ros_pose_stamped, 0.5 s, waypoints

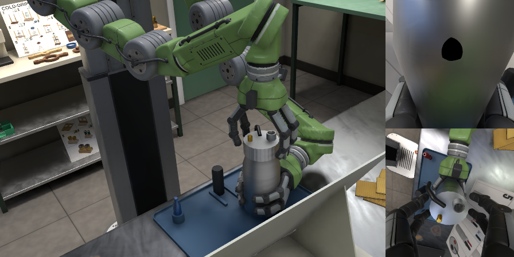R 633 44 178, -2 0 -100, 91 42 -1, 78, tips 19 -48 147, 18 46 147, -18 47 147, -18 -48 147. L 642 1 49, 22 -97 -13, -98 -22 0, 31, tips 18 26 143, 18 -21 143, -18 -21 143, -18 22 143. Base. Camera 1205 -391 638, -78 38 -50, 48 87 -9
right_pose: {position: {x: 0.6331, y: 0.0436, z: 0.1775}, orientation: {x: -0.540, y: -0.842, z: 0.005, w: 0.006}}
right_gripper: {position: 0.0781}
right_thumb: {thumb_x: 0.0187, thumb_y: -0.0476, thumb_z: 0.1465}
right_index: {index_x: 0.0184, index_y: 0.0464, index_z: 0.1466}
right_middle: {middle_x: -0.0184, middle_y: 0.0467, middle_z: 0.1467}
right_ring: {ring_x: -0.0184, ring_y: -0.0477, ring_z: 0.1470}
left_pose: {position: {x: 0.6419, y: 0.0012, z: 0.0491}, orientation: {x: 0.588, y: -0.469, z: 0.513, w: 0.413}}
left_gripper: {position: 0.0305}
left_thumb: {thumb_x: 0.0185, thumb_y: 0.0258, thumb_z: 0.1433}
left_index: {index_x: 0.0184, index_y: -0.0208, index_z: 0.1433}
left_middle: {middle_x: -0.0184, middle_y: -0.0208, middle_z: 0.1435}
left_ring: {ring_x: -0.0184, ring_y: 0.0216, ring_z: 0.1435}
base: {forward: 0.0000, left: 0.0000, turn_left: 0.000}

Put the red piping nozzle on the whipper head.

right_pose: {position: {x: 0.6341, y: 0.0410, z: 0.1912}, orientation: {x: -0.551, y: -0.835, z: 0.000, w: 0.000}}
right_gripper: {position: 0.0784}
right_thumb: {thumb_x: 0.0187, thumb_y: -0.0479, thumb_z: 0.1465}
right_index: {index_x: 0.0184, index_y: 0.0468, index_z: 0.1466}
right_middle: {middle_x: -0.0184, middle_y: 0.0474, middle_z: 0.1466}
right_ring: {ring_x: -0.0184, ring_y: -0.0473, ring_z: 0.1470}
left_pose: {position: {x: 0.6424, y: 0.0013, z: 0.0487}, orientation: {x: 0.590, y: -0.469, z: 0.513, w: 0.412}}
left_gripper: {position: 0.0155}
left_thumb: {thumb_x: 0.0185, thumb_y: 0.0011, thumb_z: 0.1336}
left_index: {index_x: 0.0194, index_y: -0.0007, index_z: 0.1382}
left_middle: {middle_x: -0.0174, middle_y: 0.0089, middle_z: 0.1314}
left_ring: {ring_x: -0.0174, ring_y: -0.0081, ring_z: 0.1326}
base: {forward: -0.0001, left: 0.0001, turn_left: 0.000}
